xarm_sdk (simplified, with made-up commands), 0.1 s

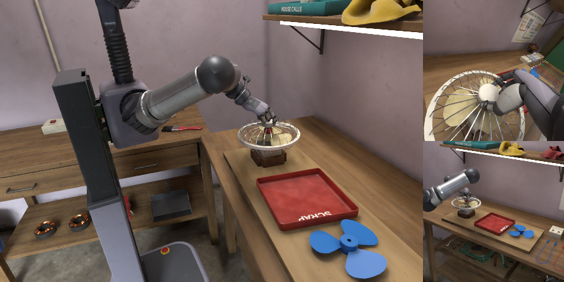R 499 -161 187, 45 16 -88, 34 -94 0, 24, tips 12 17 104, 13 70 105, 5 37 55, -9 34 50. Camera -14 -981 588, 30 85 -44, 92 -38 -9
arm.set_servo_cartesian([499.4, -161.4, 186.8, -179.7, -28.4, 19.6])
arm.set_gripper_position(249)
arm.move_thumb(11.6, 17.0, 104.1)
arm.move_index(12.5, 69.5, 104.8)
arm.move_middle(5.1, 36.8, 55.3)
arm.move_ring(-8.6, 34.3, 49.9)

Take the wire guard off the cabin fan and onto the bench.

arm.set_servo_cartesian([499.4, -162.3, 203.1, -180.1, -28.8, 19.7])
arm.set_gripper_position(82)
arm.move_thumb(18.6, 61.0, 81.1)
arm.move_index(19.4, 21.3, 82.3)
arm.move_middle(5.1, 36.9, 54.0)
arm.move_ring(-8.6, 35.3, 47.9)
